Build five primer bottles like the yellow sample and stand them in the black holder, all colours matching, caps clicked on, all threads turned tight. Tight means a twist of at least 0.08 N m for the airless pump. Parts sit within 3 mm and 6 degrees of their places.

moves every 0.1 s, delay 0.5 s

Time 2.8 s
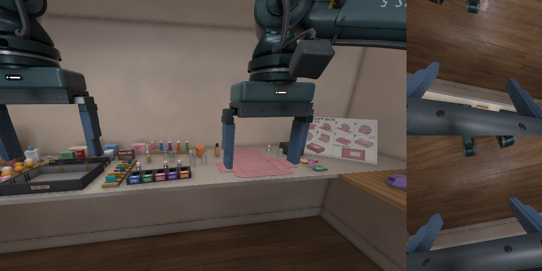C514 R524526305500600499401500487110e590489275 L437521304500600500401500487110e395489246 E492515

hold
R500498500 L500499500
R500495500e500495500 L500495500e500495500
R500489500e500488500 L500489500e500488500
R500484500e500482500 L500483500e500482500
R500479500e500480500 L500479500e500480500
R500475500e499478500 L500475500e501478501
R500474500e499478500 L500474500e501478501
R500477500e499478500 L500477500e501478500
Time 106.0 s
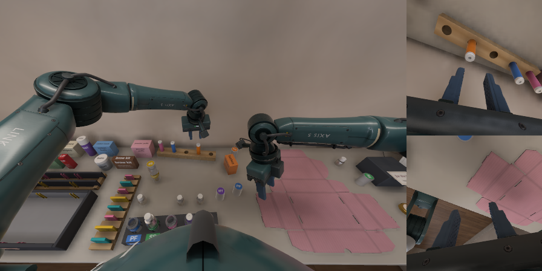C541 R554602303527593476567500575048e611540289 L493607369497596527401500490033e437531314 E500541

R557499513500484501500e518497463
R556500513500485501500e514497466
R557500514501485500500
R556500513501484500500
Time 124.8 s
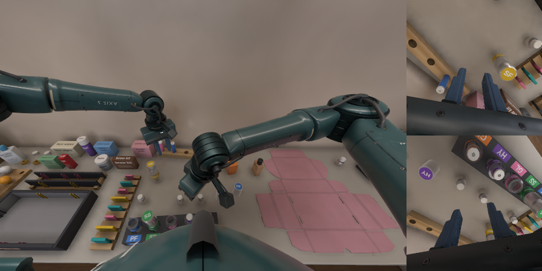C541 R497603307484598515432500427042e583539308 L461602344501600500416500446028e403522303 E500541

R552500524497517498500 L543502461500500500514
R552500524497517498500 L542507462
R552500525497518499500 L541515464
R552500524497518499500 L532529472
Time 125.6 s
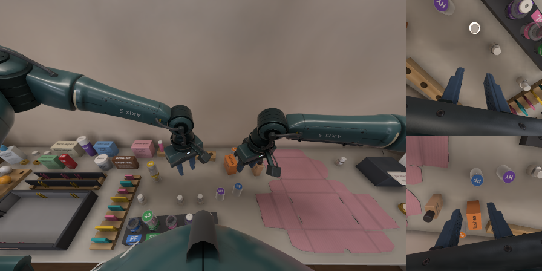C541 R541603326496599512405500470042e612538287 L489604317500600500416500446042e423518310 E500541

R551500523497518500500 Le502500500
R551499524497517500500
R551500524497517500500
R551500524498518500500
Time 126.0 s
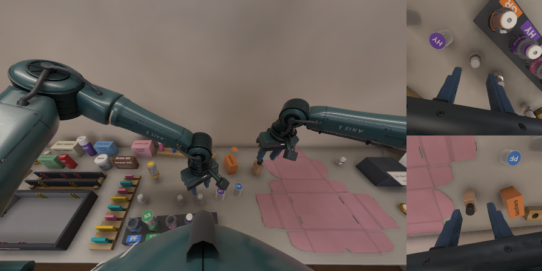C541 R561603335499600509400500492042e617539281 L496618310499600500416499446042e431526313 E500541

R549500522498517501500
R542500519498514501500
R532500515498511500500
R517500509
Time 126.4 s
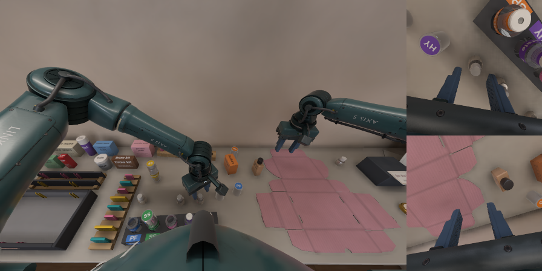C541 R585602346501600504402500521042e619538278 L496623310500600500416500446042e433528313 E500541

R506500503500502499500
hold
R500500500
L500503500
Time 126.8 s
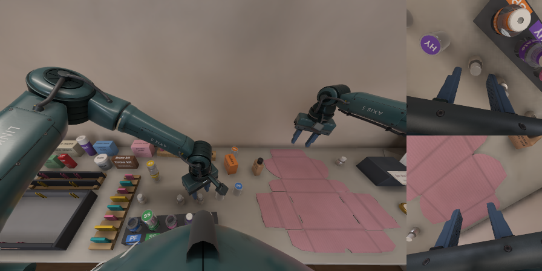C541 R604602354500600500409500542042e617538281 L496623310500600500416500446042e433528313 E500541

L499519500
L498534499
L498535498
L499526499
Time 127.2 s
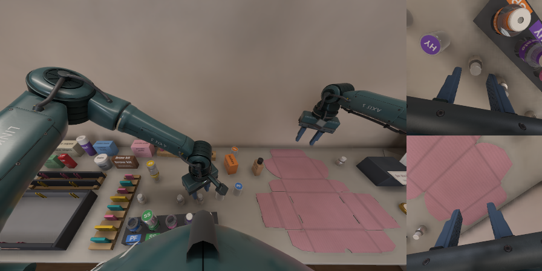C541 R608602355500600499411501546042e617539282 L496623310500600500416500446042e433528313 E500541

L500514499
L500505500
hold
L500500500501500500480
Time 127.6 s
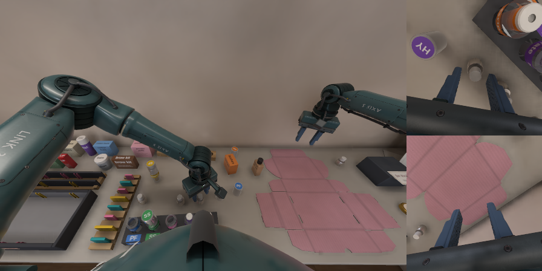C541 R607602355501600500411501546042e617538282 L496632310500600499416499446042e435535314 E500541

hold
L500500500500500500500
hold
L500497500
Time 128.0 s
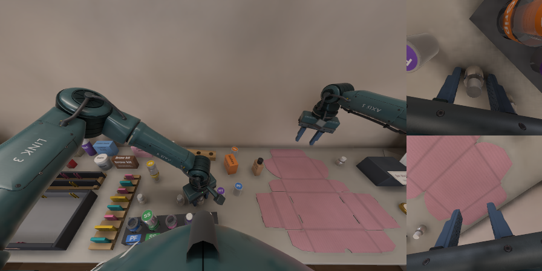C541 R607602355501600500411501545042e617538282 L496638309500600499416500446042e435537314 E500541

L500485500500500500492
L500470500
L500457500
L501450500500499500500
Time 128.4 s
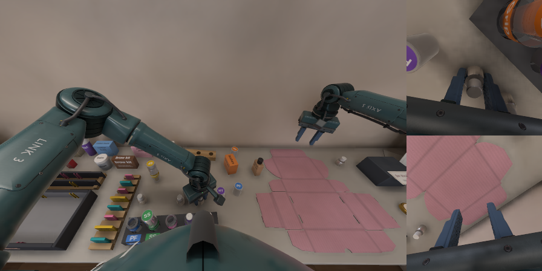C541 R607602355501600500411501546042e617539282 L496638310500600500416500446029e436537314 E500541

L501446500500496500500e490464493
L499447497499492500500
L496455490499487500500
L492464481500483500500
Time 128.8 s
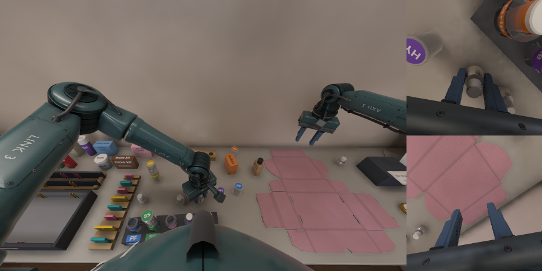C541 R607602355501600500411501546042e617539282 L496631310500600500416500446028e434533314 E500541

L488478468500481500500
L485491460500481500500
L484507460499482500500
L486519468499483500500e503500501
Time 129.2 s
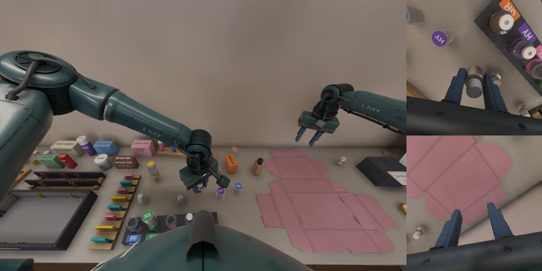C541 R607602355500600500411501546042e617539282 L495608309500600500420500440028e427517310 E500541

L492528480500486500500
L497529492500491500500
L500519498500496500500
hold
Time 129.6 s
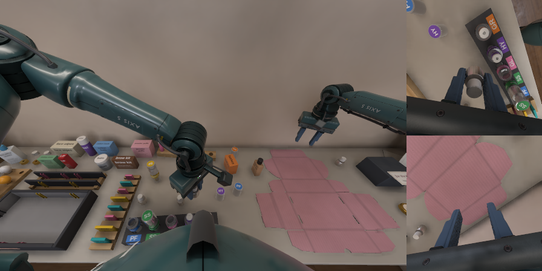C541 R607602355500600500411501546042e617539282 L490600295500600501439500421028e423511307 E500541

hold
hold
L501503500
L502507499
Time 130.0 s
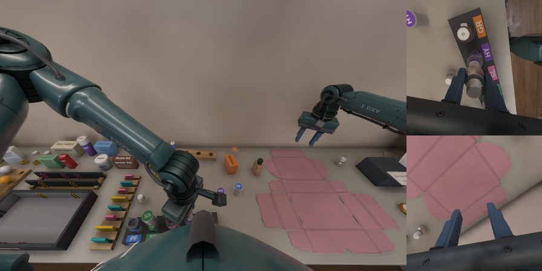C541 R607603355501600500411501546042e617539282 L487610288500600500453500412028e426515309 E500541

L502510499
L501511500500500499500
L500508500
L500504500
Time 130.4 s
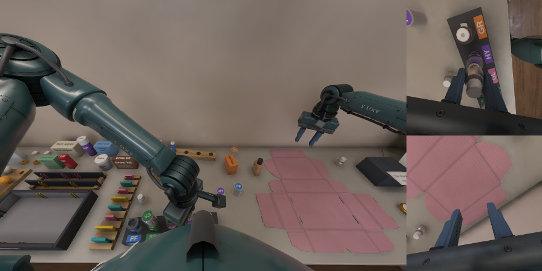C541 R607603355501600500411501545042e617539282 L487612288500600500454500411028e427516310 E500541

L500503500
L500503500
hold
L500502500
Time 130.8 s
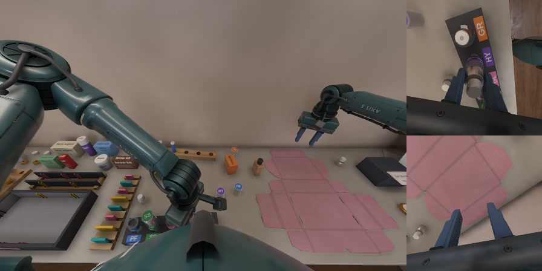C541 R607603355501600500411501546042e617539282 L487616288501600500454500411028e429519311 E500541

L500504500
L500505500
L500503500
hold
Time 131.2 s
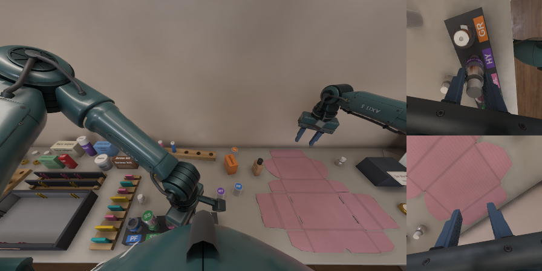C541 R607603355501600500411501546042e617539282 L487617288501600500454500411028e429520311 E500541

hold
L500503501500522500500
L500503500500545500500e506494499
L500503500500555500500
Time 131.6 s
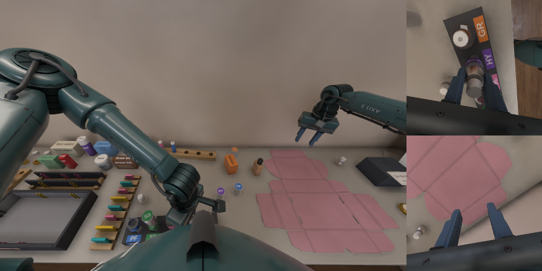C541 R607603355501600500411501546042e617539282 L487618288501600500454500411028e429521311 E500541

L500503500500557501500
L500503500500558501500e507494500
L499503500500557500500
L499503500500556500500
L499503500500556501500e507493499
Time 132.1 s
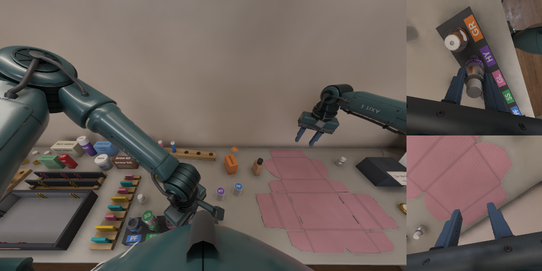C541 R607602355501600500411501546042e617539282 L487618288501600500423500436028e431518311 E500541

L500503500500556501500
L500503500500557501500
L499503500500557501500e509494498
L499503500500556501500
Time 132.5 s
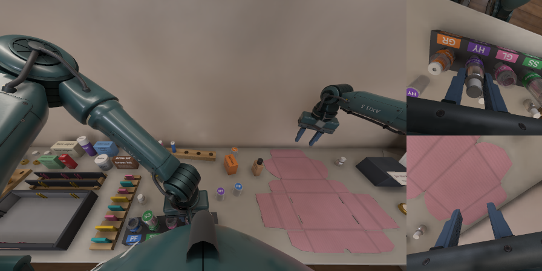C541 R607603355501600500411501546042e617539282 L487618288501600500401501513028e433516310 E500541

L499503500501557501500
L499503500501553501510
L499503501500534501500
L500502501500513500500
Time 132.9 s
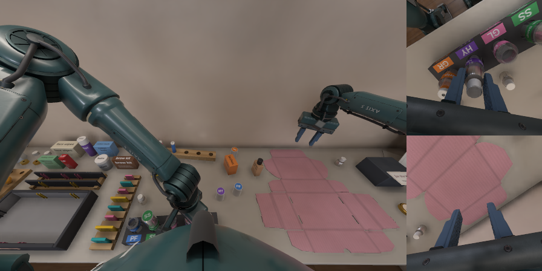C541 R607603355501600500411501546042e617539282 L487618288501600500440501580028e435513310 E500541

L500500500500503500500
L500499500500497500500
L500499500500477500500e501499500
L500499500500456500500
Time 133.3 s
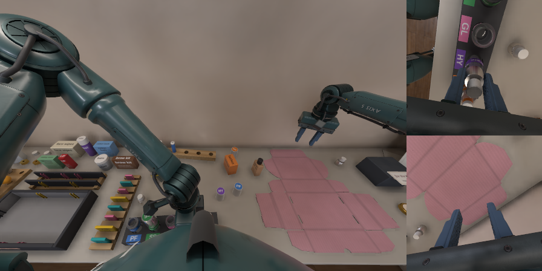C541 R607602355501600500411501545042e617539282 L487618288501600500506500600031e437511309 E500541

L500500500500445500500
L500499500500442499500e494505501
L500499500500442499500
L500499500500442499500
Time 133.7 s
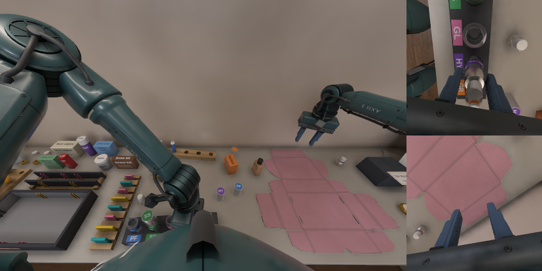C541 R607602355501600500411501545042e617539282 L487619288501600500512500599038e437511309 E500541

L500499500500443500500e494505502
L500499500500443500500
L500500500500442500500e497505501
L500501500500442499500
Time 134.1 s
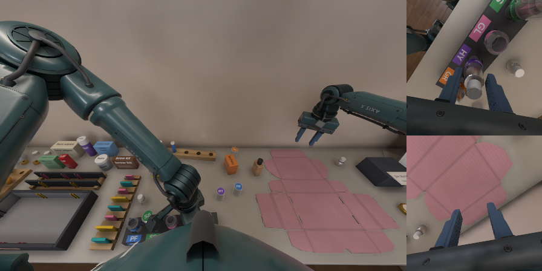C541 R607603355501600500411501546042e617539282 L487619288501600500439500579038e435513310 E500541

L500500500500443499500
L499500500500443499500e494506501
L500500500500443499500
L500500500500443500500
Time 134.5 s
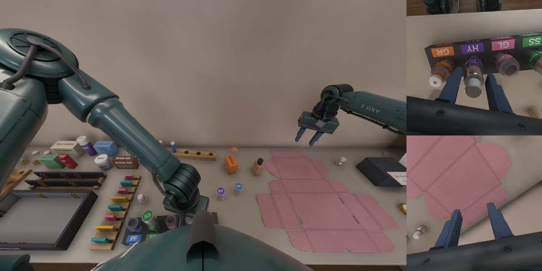C541 R607603355501600500411501546042e617539282 L487618288500600500402500519038e433515310 E500541

L500500500500443500500e494508502
L500500500500442499500
L500500500500442499500e494507501
L500501499500443500500
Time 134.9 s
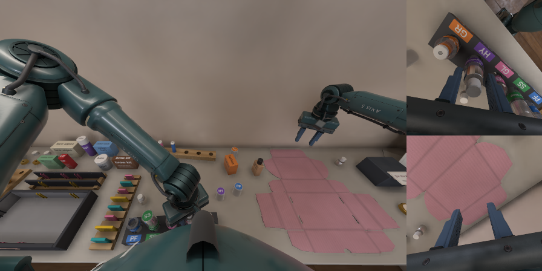C541 R607602355501600500411501545042e617539282 L487618288501600500420500440038e431518311 E500541

L500501500500443500500e497507501
L500500500500442500500
L500500500500442499500
L500500500500443499500e494509500
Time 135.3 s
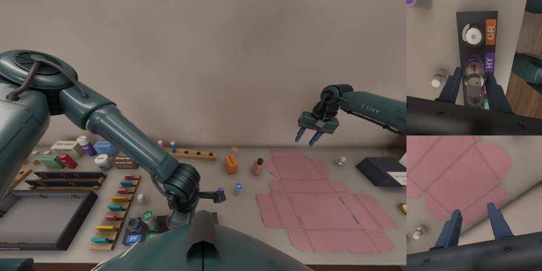C541 R607603355501600500411501546042e617539282 L487618288501600500501500400038e428523311 E500541

L500500500500443500500
L500500500500443500500
L500500500500442500500e496509500
L499500500500446500500
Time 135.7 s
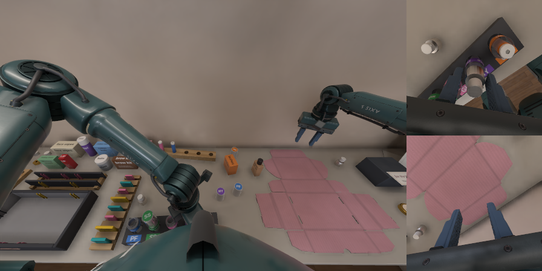C541 R607603355501600500411501546042e617539282 L487618288500600500567500426038e427525312 E500541

L500500500500466500500
L500500500500487500500
hold
L500500500500500500484
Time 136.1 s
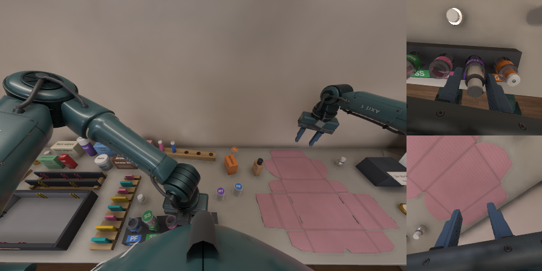C541 R607603355501600500411501545042e617539282 L487618288501600500600499509038e423530312 E500541

hold
hold
hold
hold
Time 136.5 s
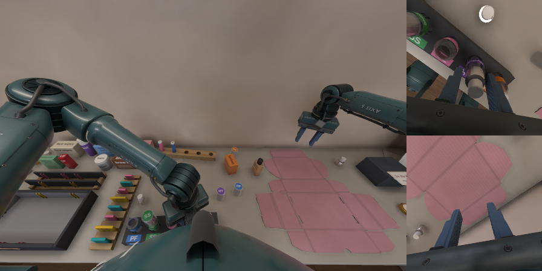C541 R607602355501600500411501545042e617539282 L487618288500600500587500549038e423532312 E500541

L500500500500500500492
hold
hold
L500502500
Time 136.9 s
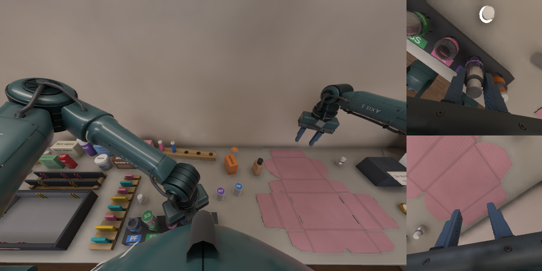C541 R607602355501600500411501546042e617539282 L487618288500600500587500548029e423532312 E500541

L500503500500504500500
L500504500500523500500
L500504500500544500500e505491501
L500503500500555500500
L499503500500557500500
L499503500500558501500
L499503500500557501500e508490500
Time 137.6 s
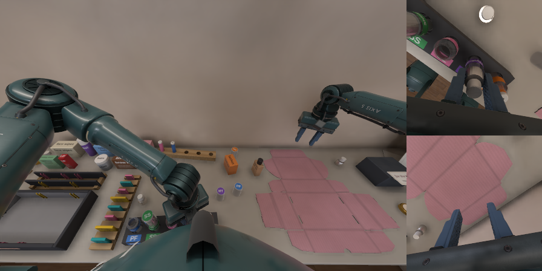C541 R607602355501600500411501546042e617539282 L487618288500600500590500544028e423531312 E500541

L499503500500558501500
L499503500500557501500
L499503500500557501500e507491500
L499503500500557501500
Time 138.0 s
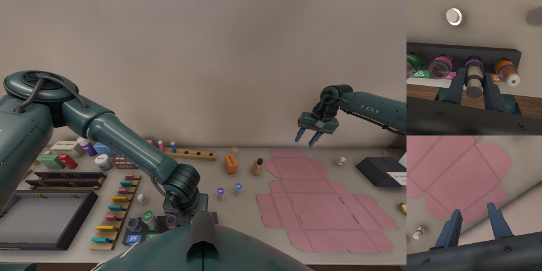C541 R607603355501600500411501546042e617539282 L487619288501600500595499469028e425528312 E500541

L499503500500558501500
L499503500500558501500e508492499
L499503501500558501500
L499503501500558501500e508491499
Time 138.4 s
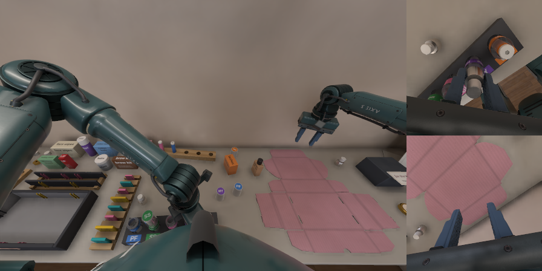C541 R607603355501600500411501545042e617539282 L487619288501600500550500414028e427524312 E500541

L499503501501558501500
L499503501501557500500
L499503501501558500500e509493498
L499503501500557501500
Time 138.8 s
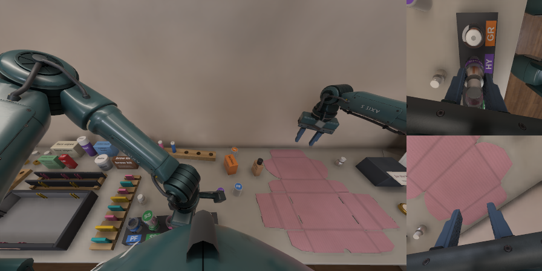C541 R607603355501600500411501545042e617539282 L488618288501600500462500408028e431519311 E500541

L500503501501558501500
L500503501500558501500
L499503501500558500500e508494498
L499503501500558500500
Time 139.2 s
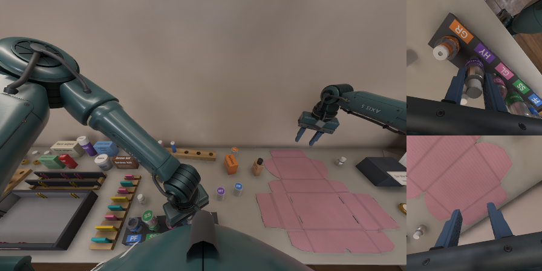C541 R607602355501600500411501546042e617539282 L487619288501600500410500456028e432517311 E500541

L500503501501558501500
L500503501501558501500
L500503501501558500500e508495498
L500503501501554500510
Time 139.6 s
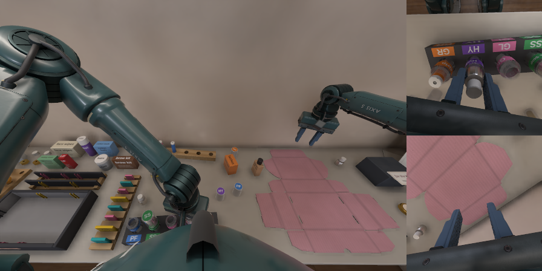C541 R607602355501600500411501546042e617539282 L487619288500600499411501545028e436513310 E500541

L500502501501536501508
L500502501
L500500500500502500500
L500498500
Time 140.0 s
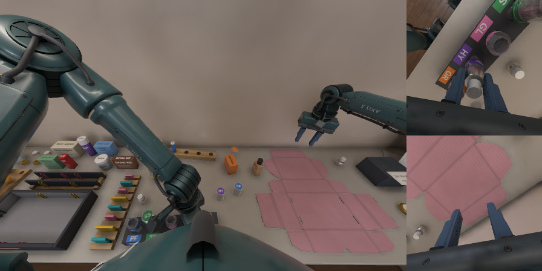C541 R607603355501600500411501546042e617539282 L487619288500600499472501596028e438510309 E500541

L500488500
L500479500500497500500
L500483500500478500500e494487494
L499493500500457500500e498494497
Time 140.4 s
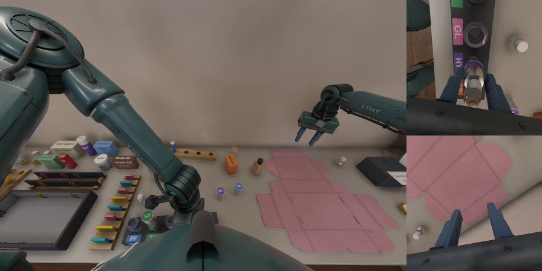C541 R607602355501600500411501545042e617539282 L487619288500600500514500599036e440510308 E500541

L500500500500446499500e501499500
L500501500500445499489
L500500499499444499500e501499499
L500500500499444500500
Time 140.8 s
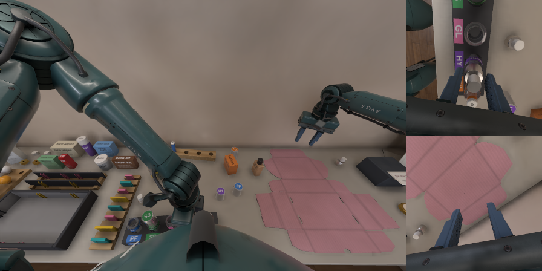C541 R607602355501600500411501545042e617539282 L487614288501600500509500600036e437505306 E500541

L500500500500444500500
L500500500500444500500
L500500500500444499500e500500500
L500500500500444499500
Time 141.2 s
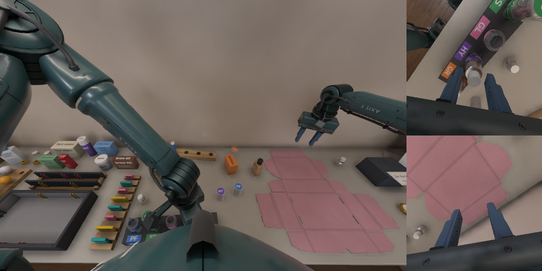C541 R607603355501600500411501546042e617539282 L487614288501600500438500578029e437505306 E500541

L500500500500444500500e501500500
L500500500500443500500
L500500500500444499500e501498499
L500500500500444499500
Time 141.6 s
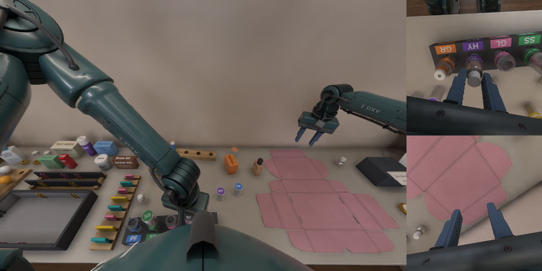C541 R607603355501600500411501546042e617539282 L487613288500600500402500519025e437505306 E500541

L500500500500443499500
L500500500500444499500e501498499
L500500500500444500500
L500500500500444500500
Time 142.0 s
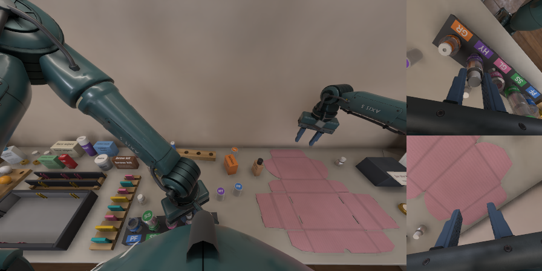C541 R607603355501600500411501546042e617539282 L487613288500600500419500442025e437505306 E500541

L501500500500444499500e500500500
L500500500500444499500
L500500500500444499500e501499500
L500500500499443499500
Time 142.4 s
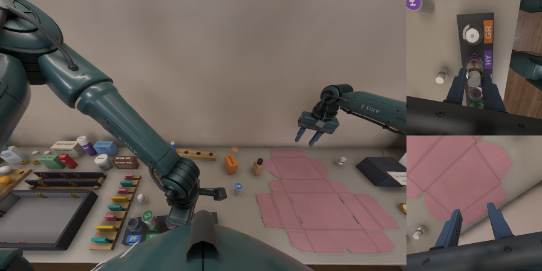C541 R607603355501600500411501546042e617539282 L487613288501600500496500400025e437504306 E500541

L500501500499444500500e501499500
L500501500500444500500
L500500500500445500500e503497499
L500499500500444499500
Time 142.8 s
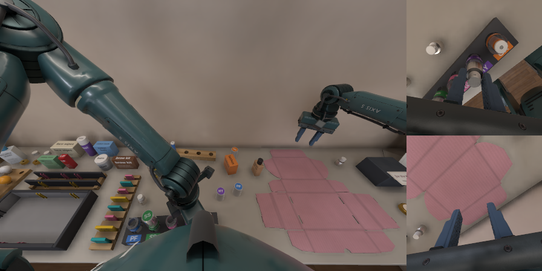C541 R607602355501600500411501545042e617539282 L487613288500600500570500428025e437505306 E500541

L500500500500444499500
L500500500500447500500e500500500
L500500500500467500500
L500500500500487500500
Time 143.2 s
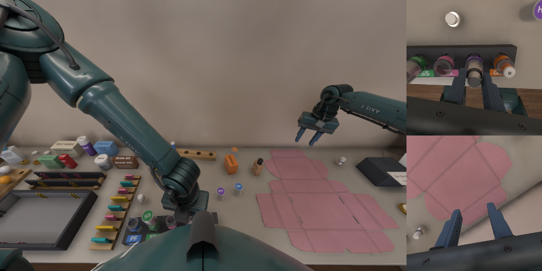C541 R607603355501600500411501546042e617539282 L487614288500600500600500501025e438504306 E500541

hold
hold
L500500500500500500488
hold
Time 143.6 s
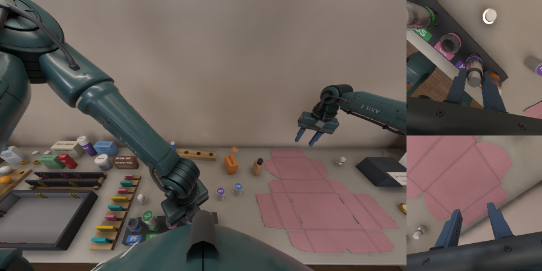C541 R607603355501600500411501546042e617539282 L487613288500600500572500570025e438504306 E500541

hold
hold
L500501500500500500494
L500508500
